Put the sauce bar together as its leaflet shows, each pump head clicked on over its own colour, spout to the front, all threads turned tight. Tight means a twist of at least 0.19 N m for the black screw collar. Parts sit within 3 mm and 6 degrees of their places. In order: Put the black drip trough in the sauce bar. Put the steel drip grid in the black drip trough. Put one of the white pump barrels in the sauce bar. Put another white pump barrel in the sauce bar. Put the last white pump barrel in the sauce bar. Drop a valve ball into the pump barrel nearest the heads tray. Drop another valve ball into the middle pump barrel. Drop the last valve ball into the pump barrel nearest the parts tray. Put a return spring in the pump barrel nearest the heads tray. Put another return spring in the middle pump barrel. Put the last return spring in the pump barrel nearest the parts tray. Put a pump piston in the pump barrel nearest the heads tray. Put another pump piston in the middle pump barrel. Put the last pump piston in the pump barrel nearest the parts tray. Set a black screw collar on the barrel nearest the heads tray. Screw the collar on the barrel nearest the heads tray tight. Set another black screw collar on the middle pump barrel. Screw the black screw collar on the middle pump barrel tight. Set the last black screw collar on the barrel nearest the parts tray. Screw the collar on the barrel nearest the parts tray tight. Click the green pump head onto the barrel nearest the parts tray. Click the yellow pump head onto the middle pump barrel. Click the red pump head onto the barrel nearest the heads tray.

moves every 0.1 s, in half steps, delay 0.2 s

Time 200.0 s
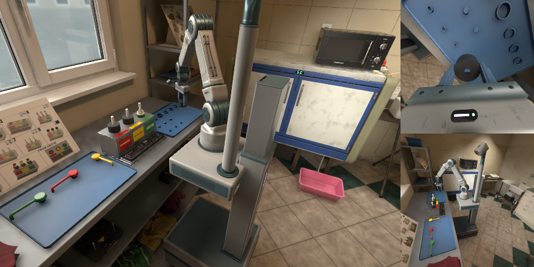C532 R476640567500600501440500580055e501522507

R432454433499426498500
R433454434500426500500
R433454434498426501500
R434452431498426501500
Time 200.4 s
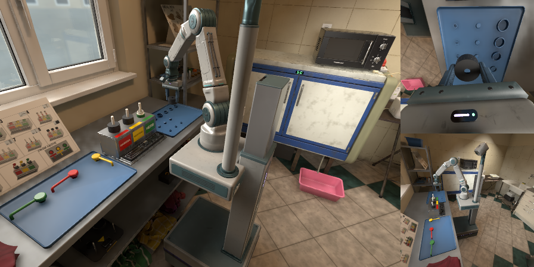C532 R460629551501600501404500529055e502516495

R432452433500426500500
R432454433500426500500
R432456433500426500500
R432462433498426501500
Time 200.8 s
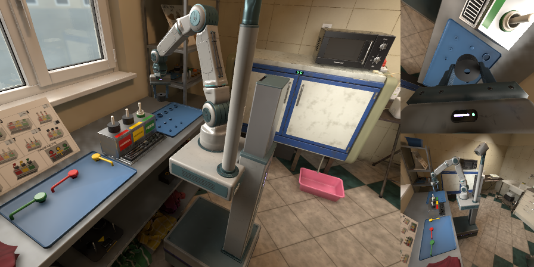C532 R447620538500600501402500480055e503514489

R431478431498426501500
R433492434500428500500
R447502447500442500500
R464508464498460501500
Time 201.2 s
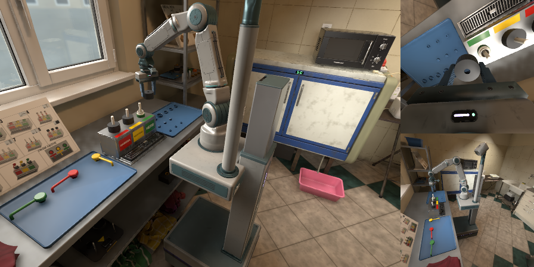C532 R430612521500600501433500426055e500514486

R483506482498478501500
hold
hold
hold
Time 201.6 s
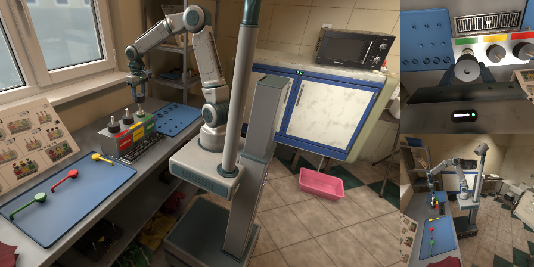C532 R424613515500600500455500411055e497515487

R498524501
R498546501
R497548499
R499536498
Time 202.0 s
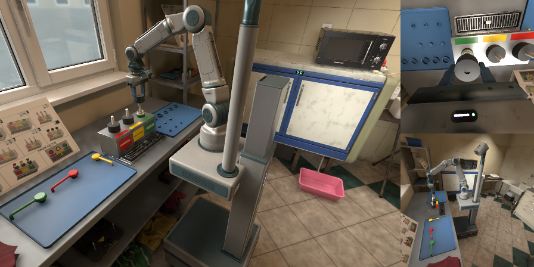C532 R424615515499600500454500411055e497515488

R500526500
R500526500
R500536500
R500544500
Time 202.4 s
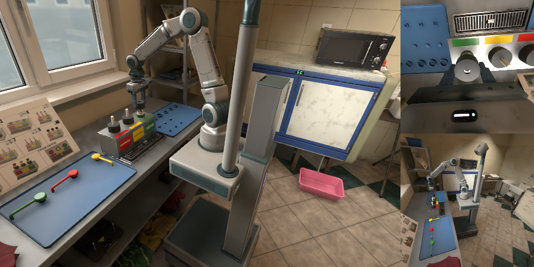C532 R423624515500600500454500411055e493517491

R501540502
R500526500500508500500e490510517
R502512499500546500500e492504503
R500504500500588500500
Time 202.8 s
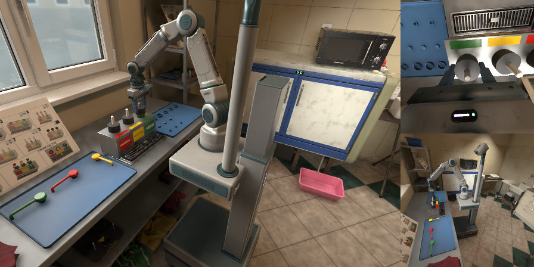C532 R423632515500600500454500411055e490520494

R500504500500608500500
R500504500500614500500
R500504500500614500500
R502504499500614500500
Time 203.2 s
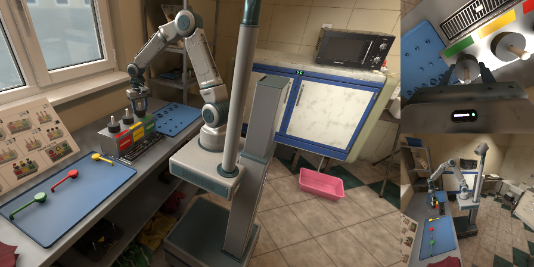C532 R423633515500600500415500447055e488520492

R503504501499614498500
R503504501499612498500
R503504501500612500500
R503504501500614500500
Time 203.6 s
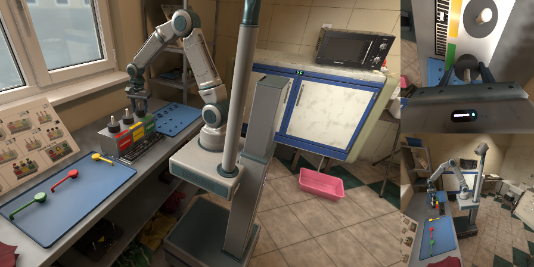C532 R423633515500600500404500528055e486519487

R503504501499614498500
R503504498499614498500
R503504498500614500500
R503504498500614500500
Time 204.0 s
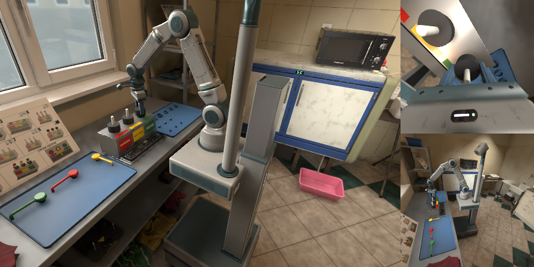C532 R423633515500600500456500590055e483519483

R503504498500614500500
R503504498500612500500
R503504498500612500500
R503504498500614500500
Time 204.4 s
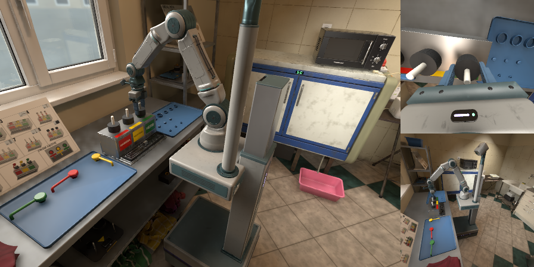C532 R423633515500600500538500593055e481519479

R503506498500614500500
R503506498500614500500e481506472
R502506496500614500500
R502506496500614500500
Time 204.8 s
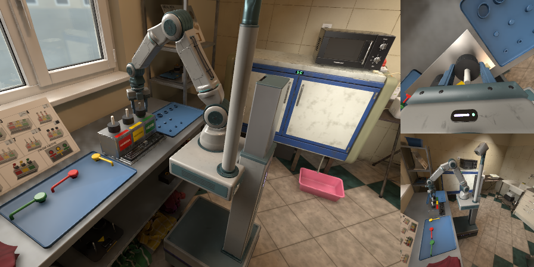C532 R423633515500600500594500534055e478520474

R502506496500612500500
R502506496500612500500
R501506497500614500500
R501506497500614500500
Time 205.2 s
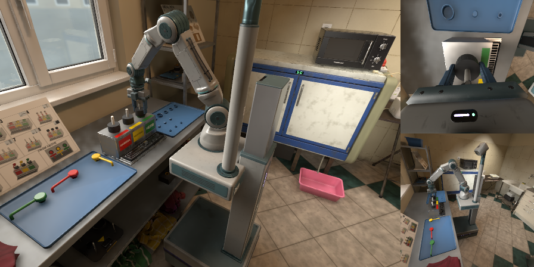C532 R423633515500600500588500453055e474521468

R501506497500614500500
R501506497500614500500
R501506497500612500500e468524454
R501506497500604500500
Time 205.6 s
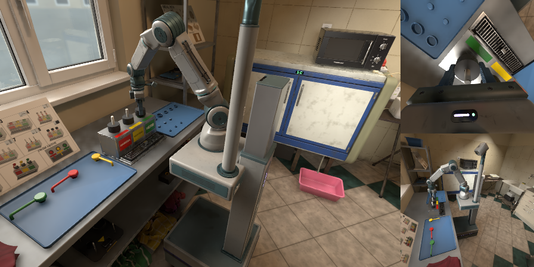C532 R423633515500600500524500403055e471523462

R501506497500568500500
hold
hold
hold
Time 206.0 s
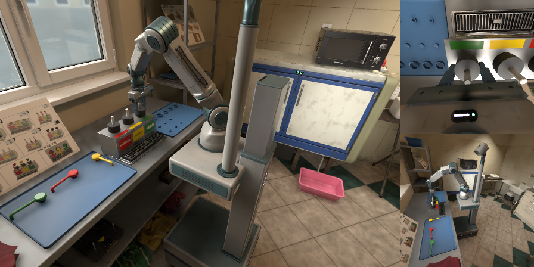C532 R423633515500600500455500411055e466527454

R501506497500500500511
hold
R500504500
hold
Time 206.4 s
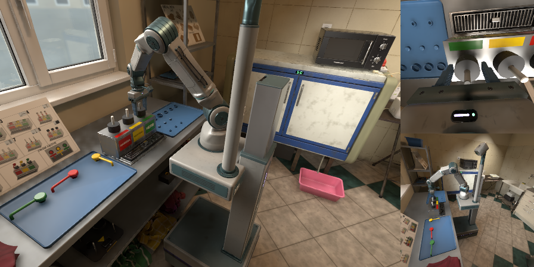C532 R423634515500600500454500411066e466527454

R500498500500476500500
R500498500500432500500
R498500501500400500500
R500500500500388500500
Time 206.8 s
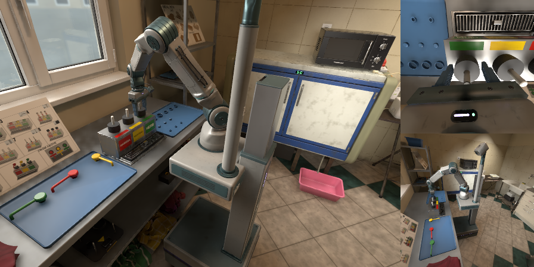C532 R423634515500600500467500406066e466527455

R500500500500388500500
R500498500500388500500
R500498500498388501500
R500500500498388501500
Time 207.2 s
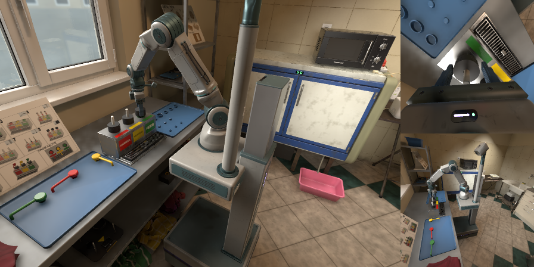C532 R423634515500600500547500412066e470523462

R501500502500388500500
R500500500500390500500
R500500500500390500500
R500500500500388500500
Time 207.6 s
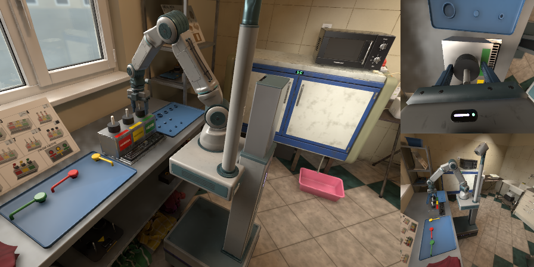C532 R423634515500600500597500476066e475521469

R500498500500388500500
R500500500499388498500
R500500500499388498500
R500500500500390500500
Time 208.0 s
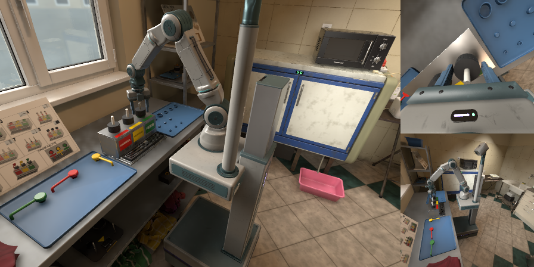C532 R423634515500600500583500556066e478520474

R500500500498390501500
R502500499500388500500
R501500502500388500500
R500500500500388500500e509498516
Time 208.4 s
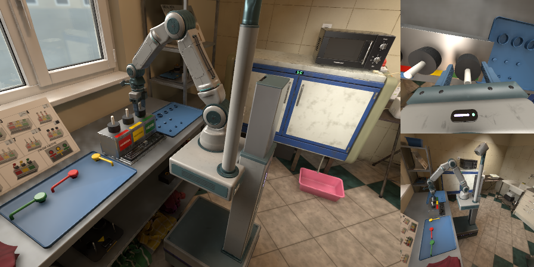C532 R423634515501600500514500599066e480520479

R500500500500388500500
R500500500500388500500
R501500502500388500500
R501500502500388500500
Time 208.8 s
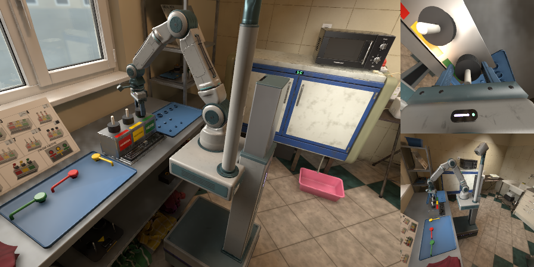C532 R423634515501600500428500569066e483519485

R500500500500390500500
R500500500500390500500
R500500500500388500500
R500500500500388500500
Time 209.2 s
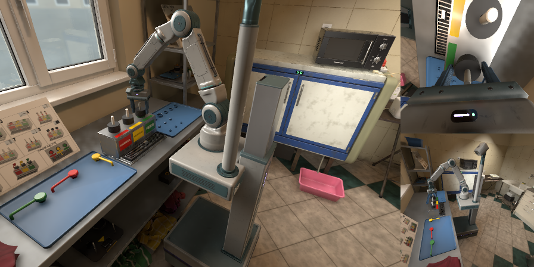C532 R423634515500600501400500493066e486520490

R500500500498388501500
R500500500498388501500
R500498500500414500500
R500498500500458500500
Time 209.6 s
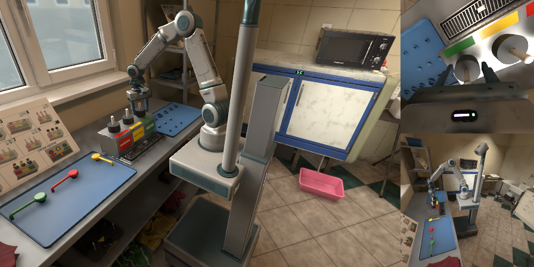C532 R423634515500600500439500421066e489521495

hold
hold
hold
R500500500500500500460
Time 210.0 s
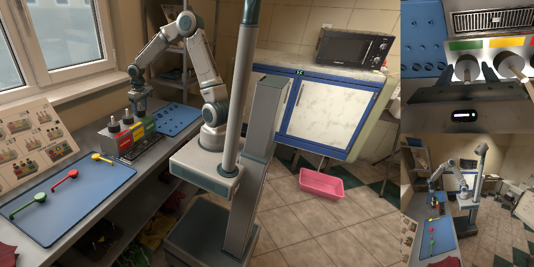C532 R423634515500600500455500411066e490521497

R500500500500500500460
R500500500500500500460
R500500500500502500490
R500500500500526500490
R500502500500570500490
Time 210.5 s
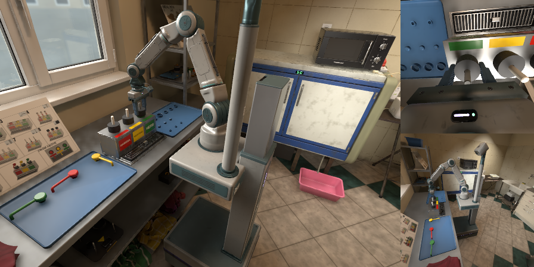C532 R423634515500600500455500411055e490521497

R500502500500600500500
R501502502500610500500
R501502502500612500500
R501502502500612500500
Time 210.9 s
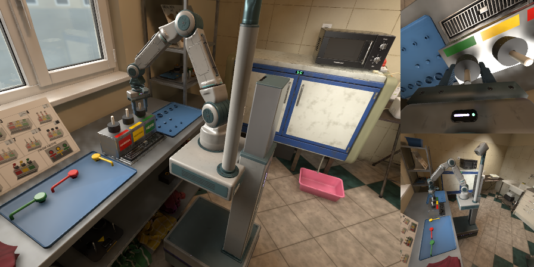C532 R423634515500600500415500447055e488520492

R501502502500612500500
R503502501500612500500
R503502501500612500500
R503502501500612500500
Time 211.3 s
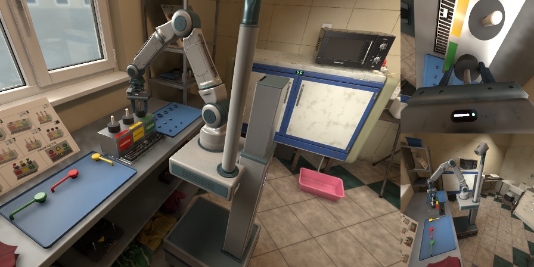C532 R423634515500600500402500518055e486520489

R503502501500612500500
R503502501500612500500
R504502499500612500500
R504502499500612500500
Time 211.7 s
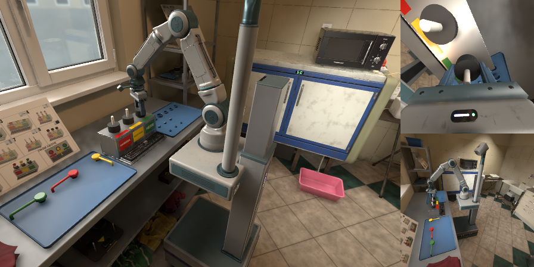C532 R423634515500600500448500585055e483519484

R504502499500612500500
R504502499500612500500
R504502499500612500500
R503502498500612500500
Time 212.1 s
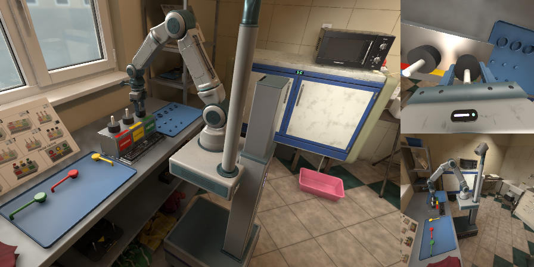C532 R423634515500600500528500596055e480519479

R503502498500612500500
R503502498500612500500
R503502498500612500500e482506471
R503502498500612500500
